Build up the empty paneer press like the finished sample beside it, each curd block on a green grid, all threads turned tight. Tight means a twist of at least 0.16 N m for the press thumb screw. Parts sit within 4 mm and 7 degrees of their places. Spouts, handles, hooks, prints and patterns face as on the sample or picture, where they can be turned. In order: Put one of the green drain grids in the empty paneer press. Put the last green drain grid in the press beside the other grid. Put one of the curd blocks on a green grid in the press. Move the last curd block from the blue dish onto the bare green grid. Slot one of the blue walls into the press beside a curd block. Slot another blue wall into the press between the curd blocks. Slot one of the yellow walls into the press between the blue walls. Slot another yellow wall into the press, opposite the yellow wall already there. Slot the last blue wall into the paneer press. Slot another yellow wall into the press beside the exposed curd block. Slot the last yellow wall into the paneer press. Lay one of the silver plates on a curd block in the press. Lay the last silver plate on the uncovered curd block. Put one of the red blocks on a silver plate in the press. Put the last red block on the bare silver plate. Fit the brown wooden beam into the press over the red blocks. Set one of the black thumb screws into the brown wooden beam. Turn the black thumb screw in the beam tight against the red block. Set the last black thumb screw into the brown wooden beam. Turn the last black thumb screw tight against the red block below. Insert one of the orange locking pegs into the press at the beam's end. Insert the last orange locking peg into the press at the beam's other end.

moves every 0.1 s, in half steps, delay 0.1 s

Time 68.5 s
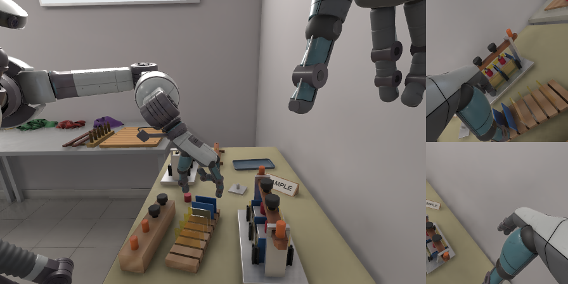C519 R539508314501600500593499537119t521486652i530630654m506630655e415476253 L491585396501600504404500527053t521492653i521392655m508445593e427512509

hold
hold
hold
L499500502
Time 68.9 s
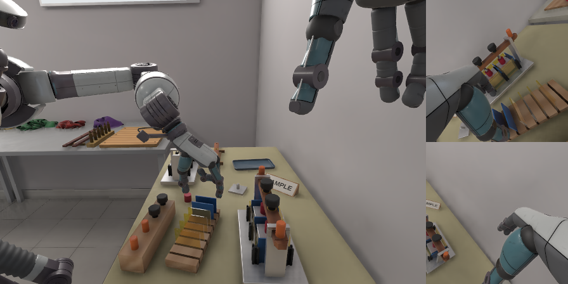C519 R539508314501600500593499536119t521486652i530630654m506630655e415476253 L491585396502600504404500527053t521492653i521392655m508445593e427513509

L499500502
hold
hold
L500512500
L500526500
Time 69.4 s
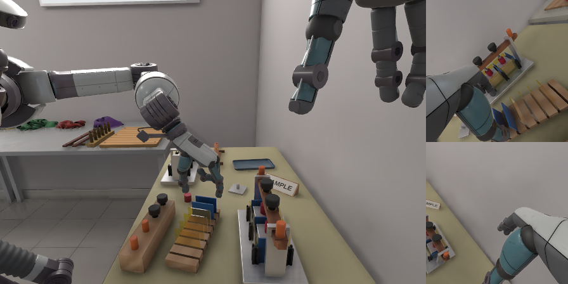C519 R539508314501600500593499536119t521486652i530630654m506630655e415476253 L491586396502600504404500527053t521492653i521392655m508445593e427513510

L500538500
L500542500e504520493
L500538500
L500530500t500499500i500502500
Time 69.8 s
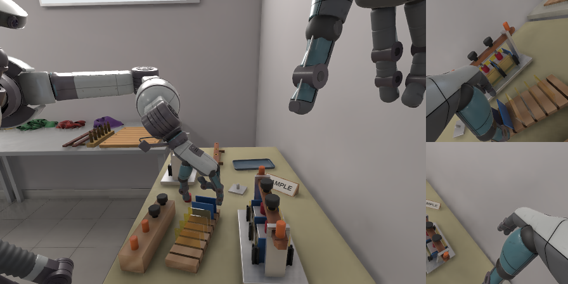C519 R539508314501600500593499536119t521486652i530630654m506630655e415476253 L491594396501600505404500527053t521492653i521392655m508445593e427517509

L500518500t500496500i500505500
L500508500
L500502500t500496500i500505500
L500502500t500496500i500505500
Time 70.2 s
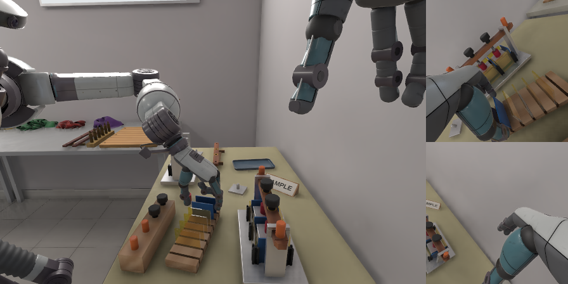C519 R539508314501600500593499536119t521486652i530630654m506630655e415476253 L491596396502600504404500527047t521488653i521397655m508445593e427519509

L500502500t500496500i500505500
Lt500496500i500505500
Lt500501500i500501500
Lt501494500i501507500m500500499
Lt501486499i502514499m500501496
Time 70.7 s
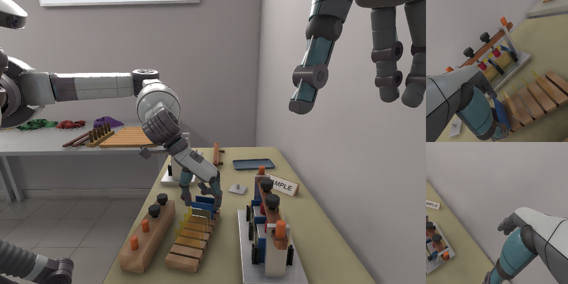C519 R539508314501600500593499536119t521486652i530630654m506630655e415476253 L491596396502600504404500527042t521486653i521402655m508445593e427519509

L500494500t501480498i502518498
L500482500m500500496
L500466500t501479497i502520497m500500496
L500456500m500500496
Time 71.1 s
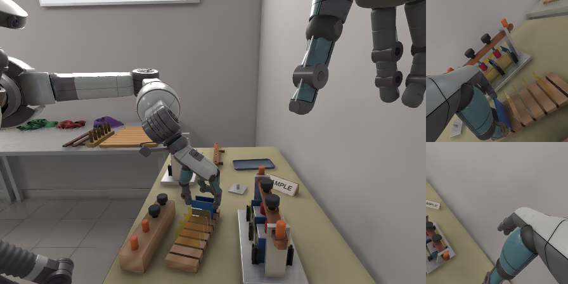C519 R539508314501600500593499536119t521486652i530630654m506630655e415476253 L491593396502600504404500527040t521484653i521403655m508446587e427518509

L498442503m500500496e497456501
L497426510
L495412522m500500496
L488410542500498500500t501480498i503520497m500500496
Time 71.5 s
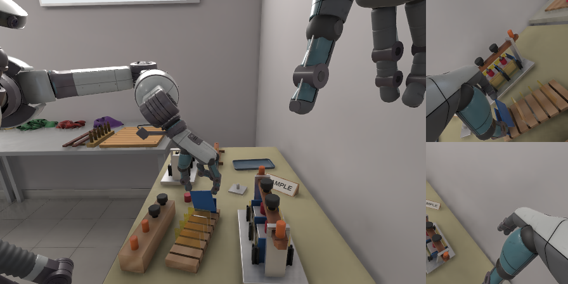C519 R539508313501600500593499536119t521486652i530630654m506630655e415476253 L491579398502600504404500527015t522468651i523419653m509446583e425509512

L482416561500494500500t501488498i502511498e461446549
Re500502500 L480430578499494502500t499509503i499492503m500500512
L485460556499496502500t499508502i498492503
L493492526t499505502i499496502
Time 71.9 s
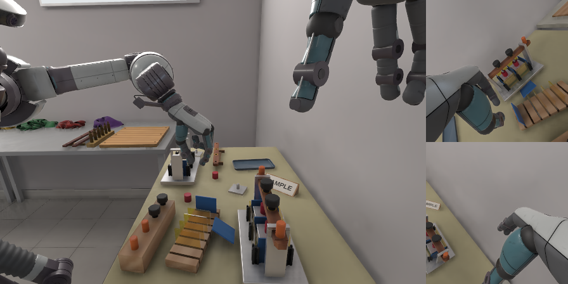C519 R539508314500600500593500537119t521486652i530630654m506630655e415477253 L487566411502600504403501524016t522468653i523418654m509447590e417502523

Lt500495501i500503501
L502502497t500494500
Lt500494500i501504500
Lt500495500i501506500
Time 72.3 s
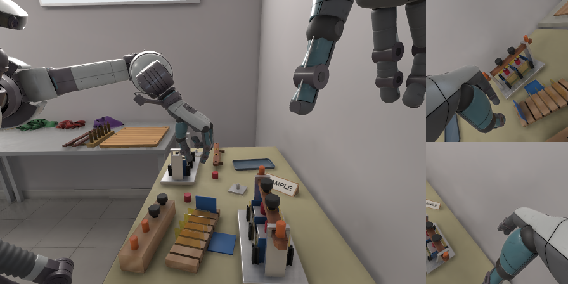C519 R539508313501600500593499536119t521486652i530630654m506630655e415477253 L487565411501600504403500524010t522463653i523421655m509446593e417501523

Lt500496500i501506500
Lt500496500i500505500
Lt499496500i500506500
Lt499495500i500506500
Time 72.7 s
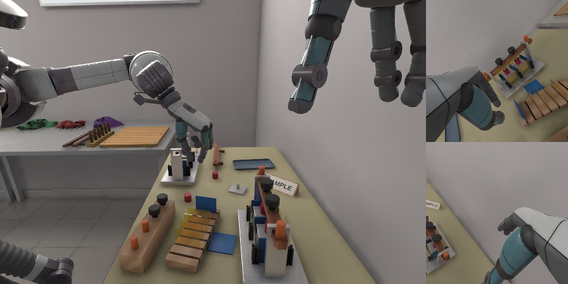C519 R539508314501600500593499536119t521486652i530630654m506630655e415477253 L487565411501600504403500524001t522458653i524428655m509446593e417501523

Lt500495500i501506500
Lt500499500i500501500
L502508497t500504500i499493499
L507522492t500508500i498486500
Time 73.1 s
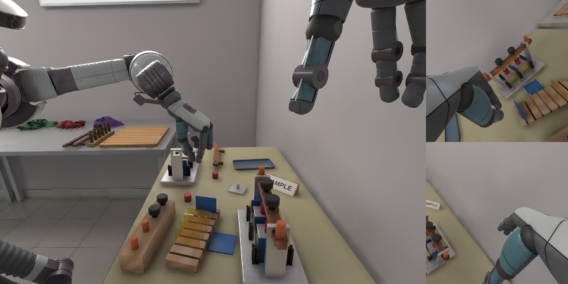C519 R539508314501600500593499536119t521486652i530630654m506630655e415477253 L487565411501600504403500524000t521455653i525433655m509446593e417501523

L515542485497502501500t500510500i498486500
L521560479495504502500t500511500i498488500
L524570477t500512500i499490500e518544485
L523570479496502500500t500512500i499490500e517542482
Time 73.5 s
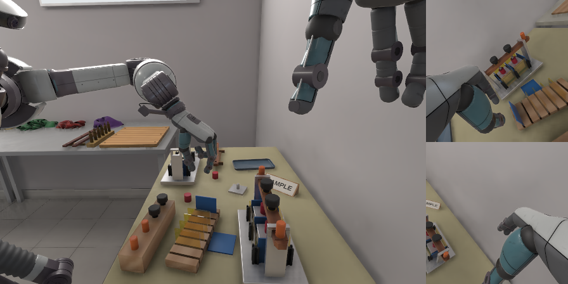C519 R539508314501600500593499536119t521486652i530630654m506630655e415477253 L491576407500600502403500526018t521469653i522415655m509446593e420509520

L518554480496502500500t500511500i499489500
L512536486t500511500i499489500
L505520491t500511500i499489500
L502508497t501512500i500489500
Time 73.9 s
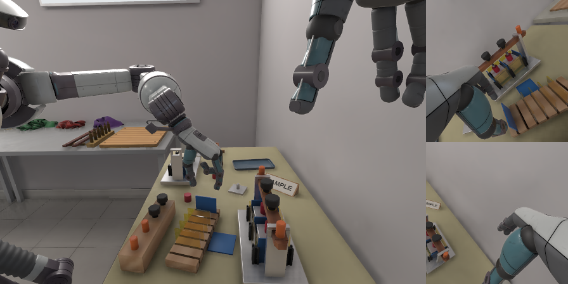C519 R539508314501600500593499536119t521486652i530630654m506630655e415477253 L493585404500600500404500527039t521483653i521401655m509446593e422515517

Lt500510500i500491500
Lt500506500
L500500500
hold
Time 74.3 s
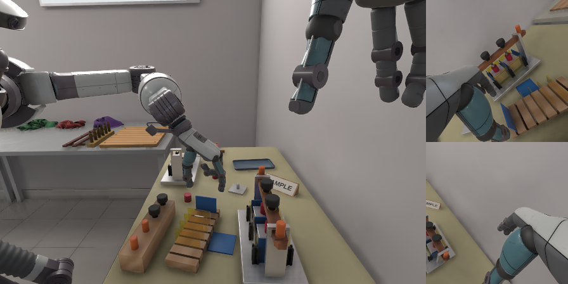C519 R539508314501600500593499536119t521486652i530630654m506630655e415477253 L493585404500600500404500527053t521492653i521392655m509446593e422515517

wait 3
L501512498
L501524498500502500500
L500538500
L499542502e500520500
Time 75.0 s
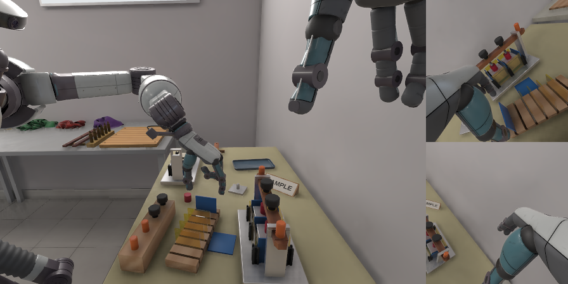C519 R539508314501600500593499536119t521486652i530630654m506630655e415477253 L494589404500600500404500527053t521492653i521392655m509446593e423518517

L499540502
L500530500t500498500i500498500
L501518498t500495500i500502500
Li500502500
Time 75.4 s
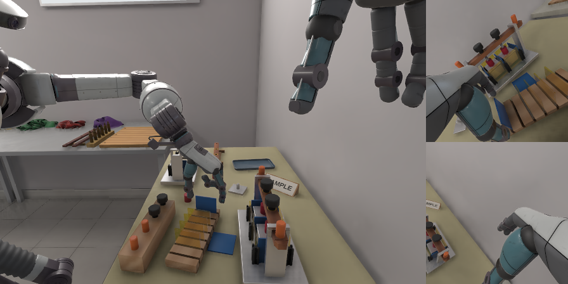C519 R539508314501600500593499536119t521486652i530630654m506630655e415477253 L494596404500600500404500527051t521490653i521391655m509446593e423521517

L500504500t500496500
Lt500496500i500501500
hold
L500500500t500497500i500502500
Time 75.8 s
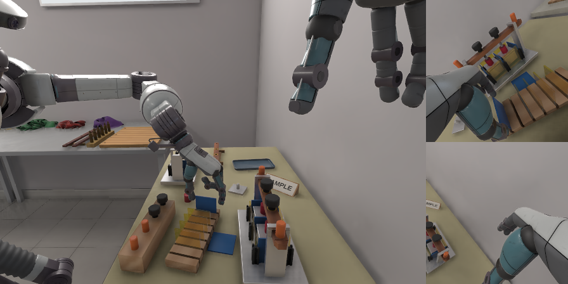C519 R539508314501600500593499536119t521486652i530630654m506630655e415477253 L494596404500600500404500527046t521486653i521394655m509446593e423522517

Lt500497500
Lt500497500
Lt500497500i500502500
Lt500497500
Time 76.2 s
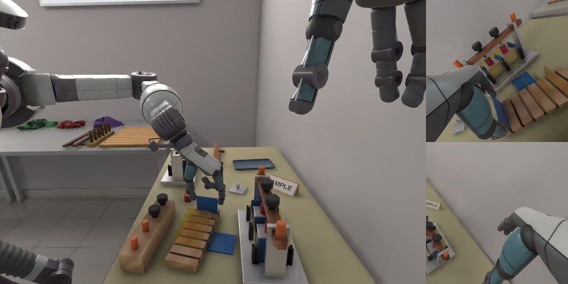C519 R539508314501600500593499536119t521486652i530630654m506630655e415477253 L494596404500600500404500527041t521482653i521396655m509446593e423522517

Lt500497500
Lt501500500i500499500
Lt501493499i501507499m500500498
Lt501486498i502514499m500501496
Lt501483497i502517498
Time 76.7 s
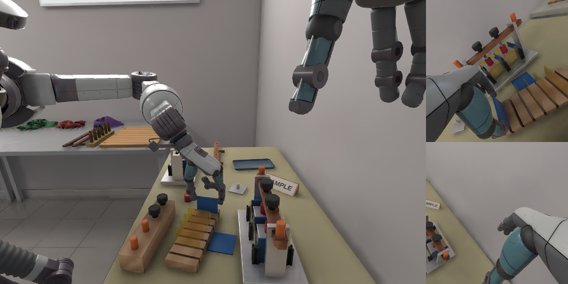C519 R539508314501600500593499536119t521486652i530630654m506630655e415477253 L494596404500600500404500527038t522480653i522397655m509446591e423522517

Li501516499m500500496
Lt501481497i502519498m500500496
L500496500m500500496
L500482500i502519498m500500496
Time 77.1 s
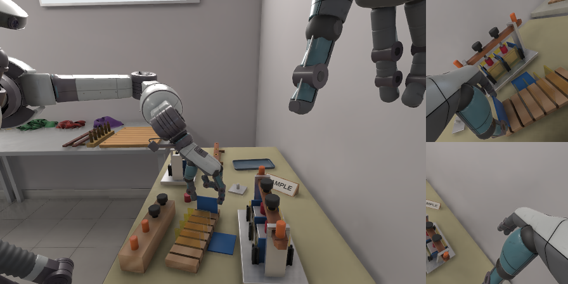C519 R539508314501600500593499536119t521486652i530630654m506630655e415477253 L494596404500600500404500527037t522479653i522398655m509446586e423522517

L500468500
L499454502m500500496e498468503
L496444507e495460504
L494428519500498500500m500499497e487450516
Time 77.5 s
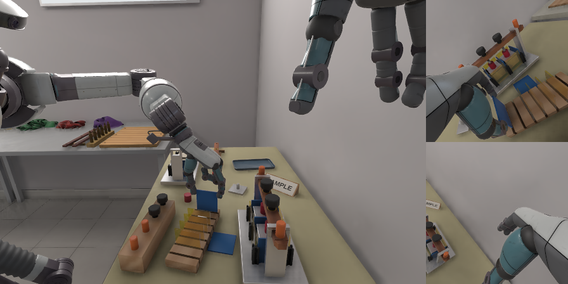C519 R539508314501600500593499536119t521486652i530630654m506630655e415477253 L493589404501600500404501527037t522479653i522398655m509446582e422519517

L487422541500496500500
L478428568499494502500
L471438589499494502500m500499498e441462570
L469448602500492500500
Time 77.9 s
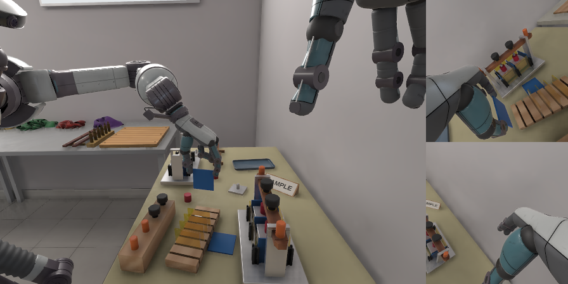C519 R539508313501600500593499536119t521486652i530630654m506630655e415476253 L490575414500600500403501525038t522479653i522398655m509445580e417510524

L466452602502492501500
L466458602501492503500e422476574
Re499502502 L467454601501492503500e418474569
L466456602502492501500e415478567
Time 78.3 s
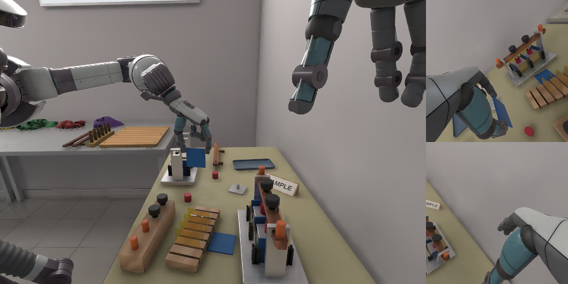C519 R539508314501600500593499536119t521486652i530630654m506630655e415477253 L482564437500600499402500519038t522479653i522398655m509444578e398503542

Re499494502 L466454602502492501500e413482562
Re501496503 L468454603500492500500e411482558
L466456602499492502500e409488552
L468454603501492503500e406486550
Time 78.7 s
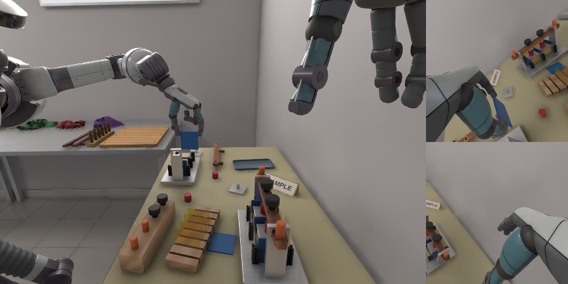C519 R539508314501600500593499536119t521486652i530630654m506630655e415476253 L476556454501600500401501514038t522479653i522398655m509444578e384501552

L468458603501492503500e407490544
L465470604502492501500e406502542
L467492601502492501500e407512540
L471530589500494500500e422526530
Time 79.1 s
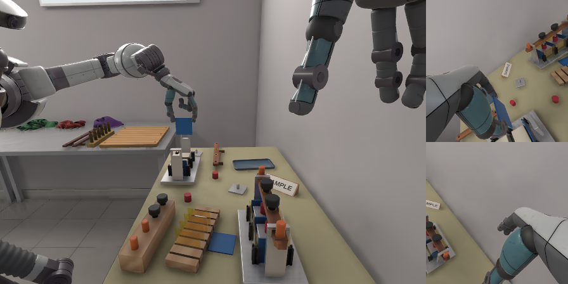C519 R539507314501600500593499537119t521486652i530630654m506630655e415476253 L468549478501600500400501508038t522479653i522398655m509444578e360500563

L477572570499496502500e438540525
L488600542e466546516
L497606517502498501500e489544508
Re503504499 L499602502e503542504
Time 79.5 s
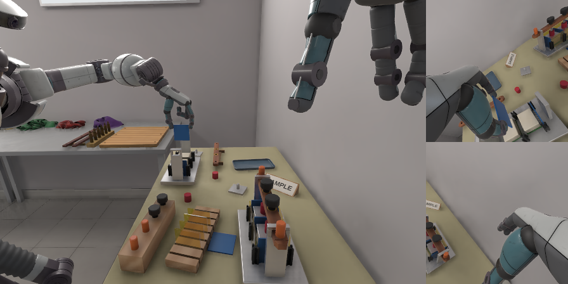C519 R539508314501600500593499536119t521486652i530630654m506630655e415476253 L465567488500600499400500506038t522479653i522398655m509444578e352509566

L501580498e503532502
L498564499
L500534500
hold
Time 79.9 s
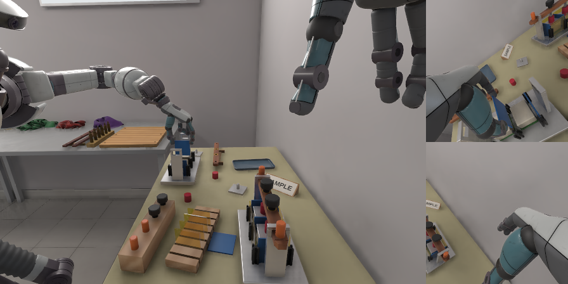C519 R539508314501600500593499536119t521486652i530630654m506630655e415477253 L465579488500600500400500505038t522479653i522398655m509444578e353514566

hold
hold
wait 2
L497502501
L493502501
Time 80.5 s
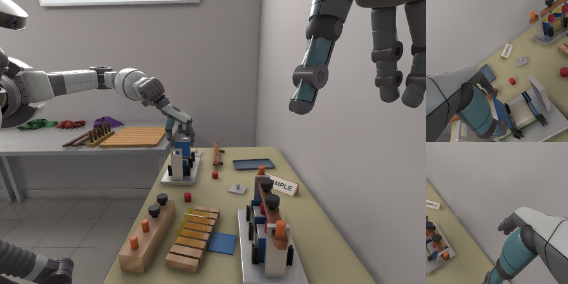C519 R539508314501600500593499536119t521486652i530630654m506630655e415477253 L465580488500600500400500505038t522479653i522398655m509444578e353515566

L493504501
L497504501
L500508500
L500510500
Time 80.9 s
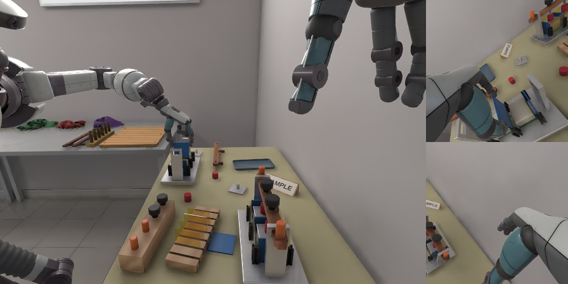C519 R539508314501600500593499536119t521486652i530630654m506630655e415477253 L464581488500600500400500505038t522479653i522398655m509444578e352515567

L500512500
L500512500
L500514500
L500514500
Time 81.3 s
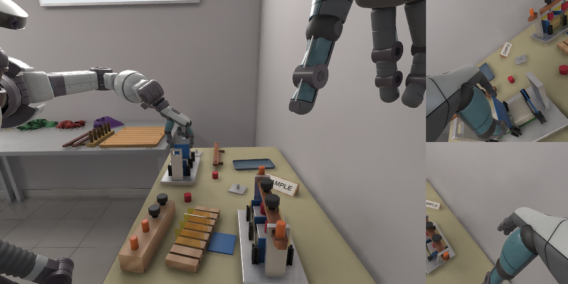C519 R539508314501600500593499536119t521486652i530630654m506630655e415477253 L464583488500600500400500505038t522479653i522398655m509444578e352516567

L500514500
L500512500
L500512500
L500512500
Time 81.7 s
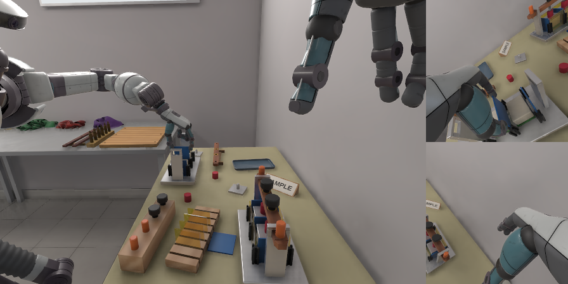C519 R539508314501600500593499536119t521486652i530630654m506630655e415477253 L464585488500600500400500505038t522479653i522398655m509444578e352517567

L500512500
L500512500
L500512500
L500512500e500502500
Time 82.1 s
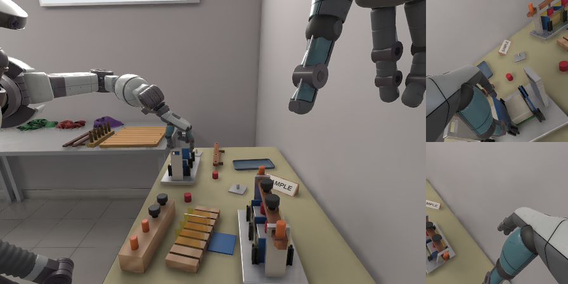C519 R539508314501600500593499536119t521486652i530630654m506630655e415477253 L464588488500600500400500505038t522479653i522398655m509444578e353519567

L500512500
L500512500
L500514500
L500512500
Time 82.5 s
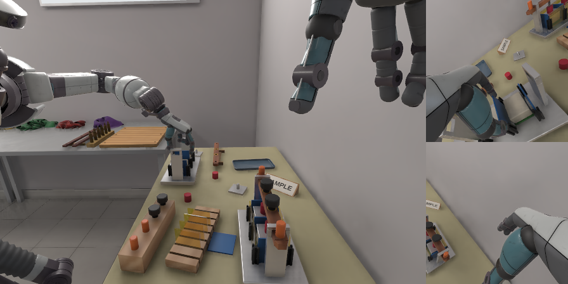C519 R539508314501600500593499536119t521486652i530630654m506630655e415476253 L464590488500600500400500505038t522479653i522398655m509444578e353519566

L500512500
L500512500t501483498i501516499
L500510500t500493499i500507500
L500506500t500501500i501500500
